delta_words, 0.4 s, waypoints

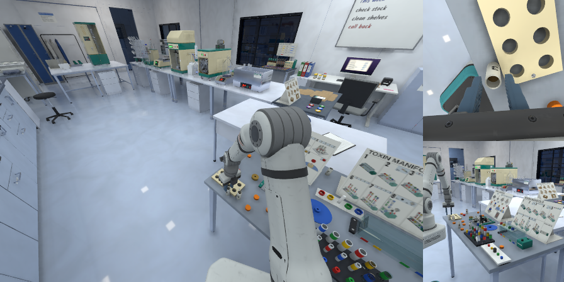R 95 679 473, 0 100 0, 86 0 51, 32. Base. Camera 746, 0 60 80, 100 0 0

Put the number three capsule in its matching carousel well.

R down 16 B500500500
